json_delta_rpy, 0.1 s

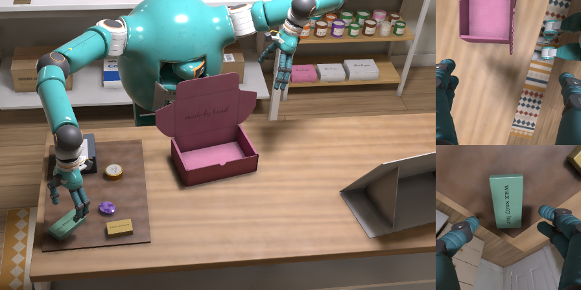R 644 -459 82, 10 -14 -99, 80 60 0, 75, tips 0 -47 146, 12 46 147, -12 46 146. L 400 219 268, 3 -35 -94, -100 -5 -1, 126, tips 0 75 145, 12 -74 147, -12 -74 147. Base. Camera 1855 -446 1373, -70 24 -67, 29 96 5

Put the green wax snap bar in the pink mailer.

{"right": {"position": {"x": 0.8, "y": -1.2, "z": -12.3}, "grip": 0.55, "index": {"index_x": 0.0, "index_y": -1.2, "index_z": 0.0}, "middle": {"middle_x": 0.0, "middle_y": -1.2, "middle_z": 0.0}}}
